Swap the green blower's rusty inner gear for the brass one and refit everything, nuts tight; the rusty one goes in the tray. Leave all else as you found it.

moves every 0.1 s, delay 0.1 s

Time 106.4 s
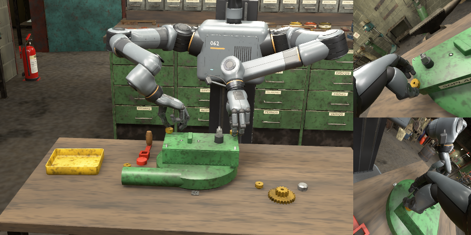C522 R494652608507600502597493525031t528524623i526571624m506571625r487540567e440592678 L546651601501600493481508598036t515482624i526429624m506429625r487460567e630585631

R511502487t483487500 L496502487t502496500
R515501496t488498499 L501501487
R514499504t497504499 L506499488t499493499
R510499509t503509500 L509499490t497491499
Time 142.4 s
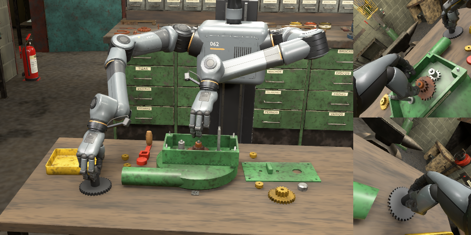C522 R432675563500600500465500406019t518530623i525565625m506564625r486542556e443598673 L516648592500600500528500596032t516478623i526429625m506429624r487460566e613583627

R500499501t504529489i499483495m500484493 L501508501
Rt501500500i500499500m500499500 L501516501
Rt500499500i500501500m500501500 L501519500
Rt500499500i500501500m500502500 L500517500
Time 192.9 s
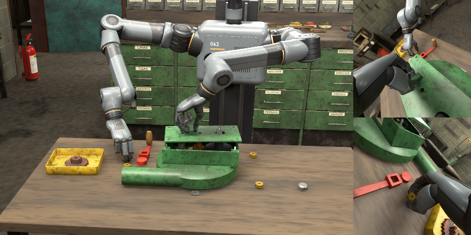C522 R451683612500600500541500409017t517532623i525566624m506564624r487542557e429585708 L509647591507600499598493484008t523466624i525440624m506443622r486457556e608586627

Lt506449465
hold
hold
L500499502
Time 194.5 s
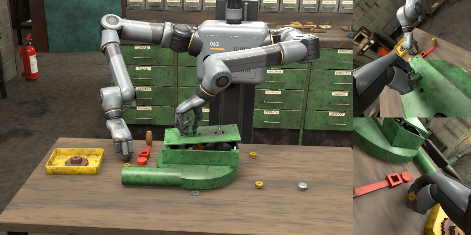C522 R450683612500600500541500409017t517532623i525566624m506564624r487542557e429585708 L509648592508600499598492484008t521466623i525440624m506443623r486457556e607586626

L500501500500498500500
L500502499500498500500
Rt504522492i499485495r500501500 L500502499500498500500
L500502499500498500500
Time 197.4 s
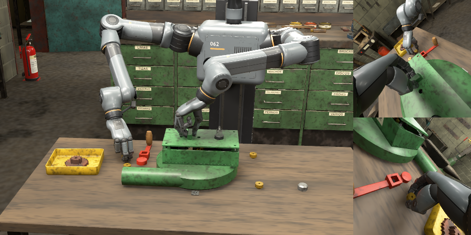C522 R451683612500600500541500409017t517531623i525566624m506564624r486543557e429585708 L509651592507600500599493486009t518466623i525440624m506442623r486457556e607588626

L501504501
L501504501
L501504500
L500503500
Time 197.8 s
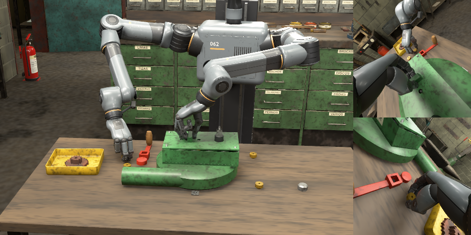C522 R450683612500600500541500409017t517531623i525566624m506564624r486543557e429585708 L509653592507600500599493486009t517466623i525440624m506442623r486457556e607589626

hold
L500500500
hold
Lm500524486
L500500500t503461480i498521490m500517491
Lt500488496i500506498m500506498
Lt500501500i500499500m500499500
L501500500t500501500i500499500m500499500
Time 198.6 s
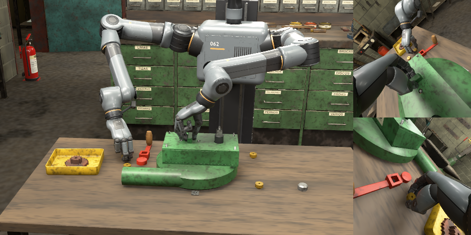C522 R451683612500600500541500409017t517531623i525566624m506564624r486543557e429585708 L509654592507600500599493486011t517468624i525440624m506441624r486457556e607589626

L501499500t499501500i500498500m500498500
Lt500501499i500498500m500498500
L501498501t500507499i501494500m500494500r500501502
L500490501t500512499i501487500m500487500r500501505e500492501
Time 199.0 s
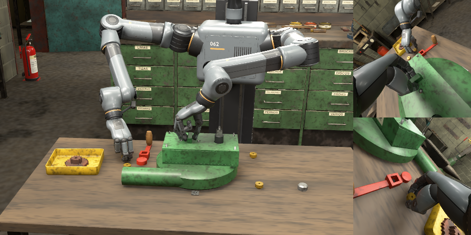C522 R451683612500600500541500409017t517531623i525566624m506564624r486543557e429585708 L509653592507600500599493485016t517470623i525437624m506438624r486457556e607589626

L501481501t500512500i501486500m500487500r500501505e501489501
L507474503t500507501i501492501m500492501r500501505e509486502
L515474507500501501500i500498501r500501505e519485503
L530484512i500502500r500501505
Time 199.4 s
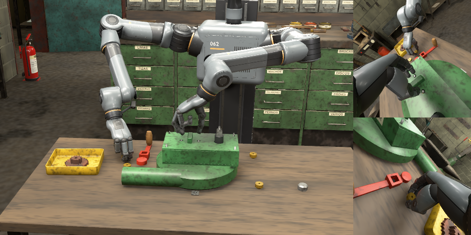C522 R450683612501600500541500409017t517531623i525566624m506564624r486543557e429585708 L511645593507600499599493485041t517482624i526423625m506425624r487459562e611583627

L543496518500502502500
L549505520501503502500i500501500
L549510520501503502500
L548514520501503502500e545501517
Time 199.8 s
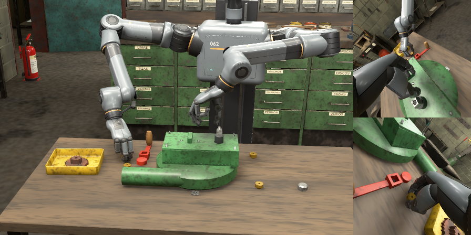C522 R451683612500600500541500409017t517531623i525565624m506564624r486543557e429585708 L529643601504600499598496482041t517482624i526425625m506425625r487460567e633583632

L546516520501503501500
L546517520501503501500
Rt501522492m500490496 L545520519501503501500
L541528517501503501500
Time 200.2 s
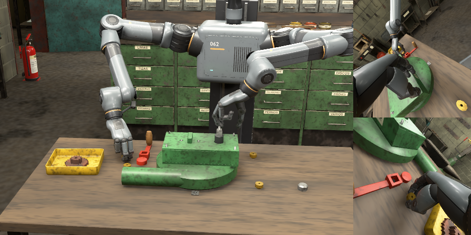C522 R450683612501600500541500409017t517531623i525565624m506564624r486543557e429586708 L549650609501600499597498478041t517482624i526425625m506425625r487460567e651584642

L535534514501502501500
L530538512501502501500e517507514
L525536511
L519528508500501500500
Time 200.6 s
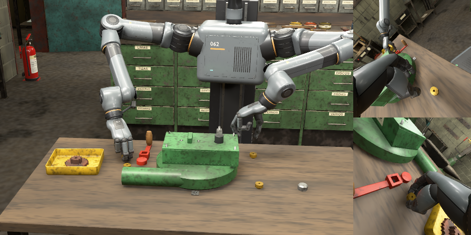C522 R451683612500600500541500409017t516531623i525565624m506564624r486543557e429586708 L563665616499600500597501474041t517482624i526425625m506425625r487460567e659587649

L513519506500501500500
L507509503
L502503501
hold
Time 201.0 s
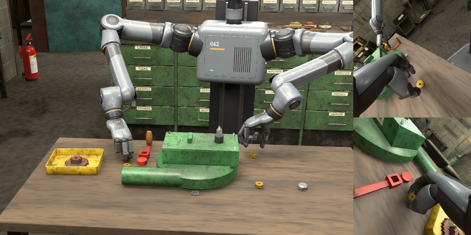C522 R451683612500600500541500409017t516531623i525565624m506564624r486543557e429586708 L568672618499600500596501474041t517482624i526425625m506425625r487460567e661589651

hold
L500507500
L500516500500501500500
L500520501
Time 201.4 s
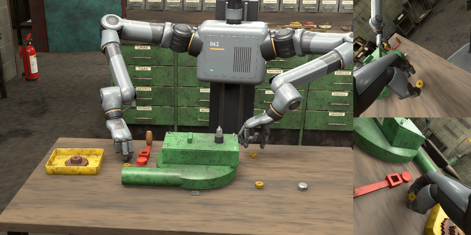C522 R451683613500600500541500409017t516531623i525565624m506564624r486543557e429586708 L568675618499600500596500473041t517482624i526425625m506425625r487460567e660591649

L500518500
L501514500500500499500
L501509500
L500505501
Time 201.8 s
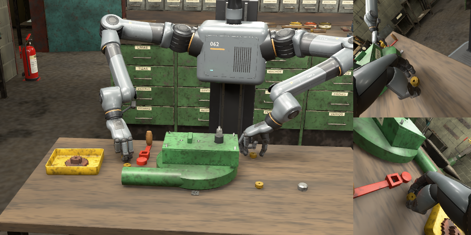C522 R451683612500600500541500409017t516531623i525565624m506564624r486543557e429586708 L568682618500600500596500473041t517482624i526425625m506425625r487460567e659594648

hold
hold
L500499500
Lt500496500i500503500m500503500
Lt500490500i499509500m500509500
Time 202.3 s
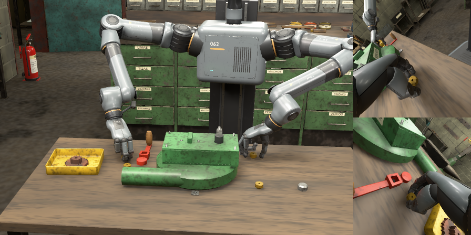C522 R451683612500600500541500409017t516531623i525565624m506564624r486543557e429586708 L568682618500600500596500473040t517481624i526426625m506426625r487460567e659594648

L500500500t500487500i499513500m500512500
Lt500493500i499507500m500506500
Rt503522492 Lt501489497i500505498m500505498r500500499
Lt502479492i499510496m500508495r500500497
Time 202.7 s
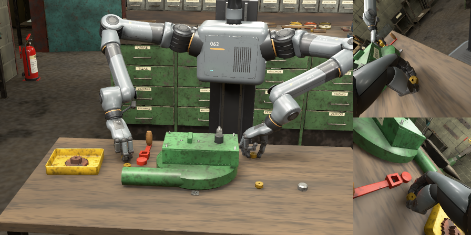C522 R451683612500600500541500409017t516531623i525565624m506564624r486543557e429586708 L568682618500600500596500473021t517472624i525435625m506435625r487460566e659594648

Lt504468486i499516494m500514493
Li499517494r500500497
Lt503473490i499516495m500513495r500500497
Lt503478492i499515496m500511496
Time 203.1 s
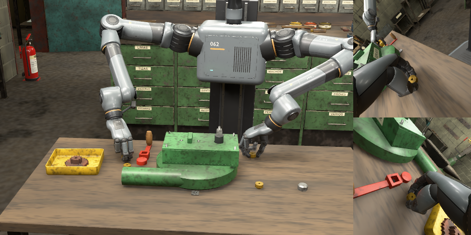C522 R451683612500600500541500409017t517531623i525565624m506564624r486543557e429586708 L568683618500600500596500473017t517468623i525435624m506436623r487459563e659594648

Lr500500497
Lt503477491r500500497
hold
R500499500 L500499500i499514495r500499497
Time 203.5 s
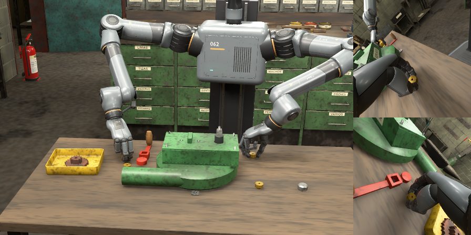C522 R451683612500600500541500409017t517531623i525565624m506564624r486543557e429586708 L568683618500600500596500473017t516469623i525435625m506436624r487459559e659594648

R500495500 L500494500
R500490500 L500487500
R501485501500499500500 L499478500500497500500t504477491r500499499
R503481500500497500500 L498471498500492500500e504483507
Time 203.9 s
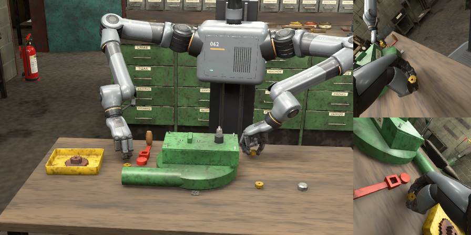C522 R451679612500600500541500409017t517531623i525565624m506564624r486543557e429584709 L568677618500600500597500474017t516469623i525435625m506436624r487458557e660592649

R507477498500489500500 L494464493500480500500
R513474497500481500500t504528489i499483494m500487495 L490460488500468500500t505471488i499517494m500514494r500499500
R520475497501473500500t505531487i498481493m500486494 L486460482500463500500t505468486i498519493m500515493
R524477496501468500500t505533485i498480492m500485493 L483463476500461500500t505466485m500516493
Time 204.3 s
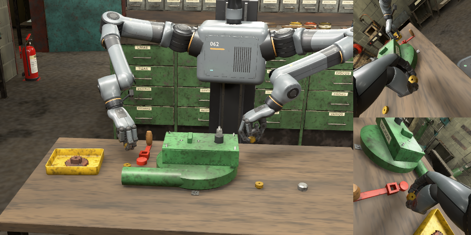C522 R456669612500600500564500423017t517531623i525565624m506564624r486543557e429583708 L564661612501600500599499516017t517469623i525435625m506436624r486457556e663583654

R524479495500466500500 L481470474500461500500e495503493
R524480495500466499500 L479477475500460501500e490518485
R525480495501466499500 L478482479500458501500e483521478
R526479495501464500500 L478485483499454500500e475516472
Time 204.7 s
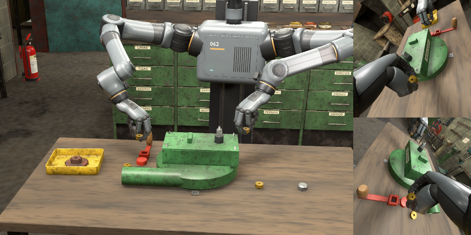C522 R467660610501600500593499464016t517531623i525565624m506564624r486543557e431584698 L556650602501600500572499569017t516469623i525435625m506436624r486457557e658588648

R527478495500462500500 L480487489499452500500e467508470
R526478495500462500500e515502462 L485489498499452500500
R527478495500461500500e519499460 L491490507500452500500
R527478495500462500500 L498490513500453500500e459495479
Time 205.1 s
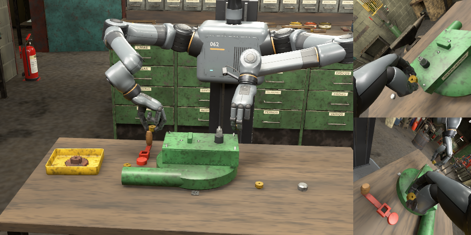C522 R479650608501600500598499521016t517531623i525565624m506564624r486543557e438585683 L549644600500600500509500600017t516469623i525435625m506436624r486457557e643589636

R527480495500463501500 L501491513500453499500e457495481
R527484495500464501500 L498492508501452499500e451481485
R522495496501470501500 L494499503501458499500e452470491
R513509498501481500500 L494512499500470498500e462479495
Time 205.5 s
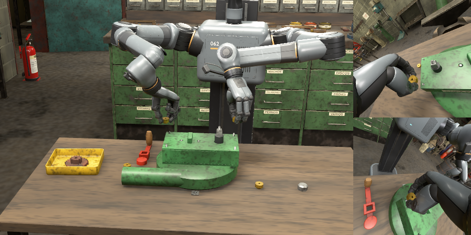C522 R490644606500600501574499567016t517532623i525565624m506564624r486543557e448586669 L548641604499600499445500583017t516469623i525435625m506436624r486457557e625582630

R505515499500492500500 L496520498500482498500e475494496
R501514500500498500500 L499519500501492499500e487498498
R501509500 L500512501t507467485i498520492e495497500
L501505501
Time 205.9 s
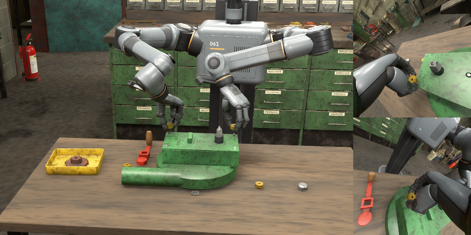C522 R491650606501600501568499573016t517532623i525565624m506564624r486543557e450588666 L546649603501600500432501573017t516469623i525435624m506436624r486457557e617579628

hold
L500500500
hold
hold
R500501501 L501501500
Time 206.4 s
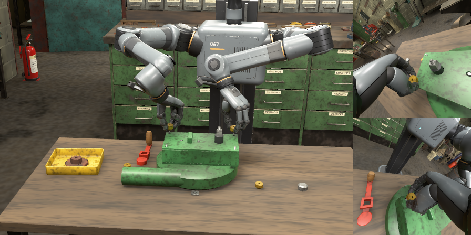C522 R491650606501600501569499573016t517532623i525565624m506564624r486543557e450588666 L546649603501600500432501573017t518469623i525435624m506437624r486457557e617580629

R500502502499500500500 L501502501500500501500
R499503502 L501503501
R500503502 L500504500
R500504501 L500504500
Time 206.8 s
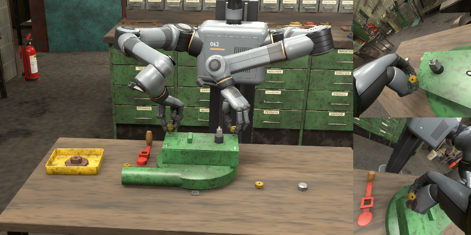C522 R491651606501600500569499573016t517532623i525565624m506564624r486543557e449589667 L547650603500600500432500573017t518469623i525435624m506437624r486457557e618580628

R500504500 L500504500t504466485m500514494
hold
hold
hold
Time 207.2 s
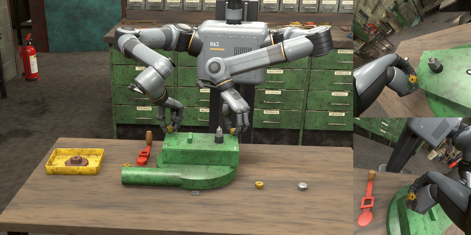C522 R491652606501600500569499573016t517532623i525565624m506564624r486543557e449589667 L547652603500600500432500573017t517469623i525435624m506437624r486457557e617581628

R500501501 L500500500500501500500
R500502500500502500500 L500501500500502500500
R500502500500504500500 L501502500500504500500
R500501501500507500500 L501502501500507500500
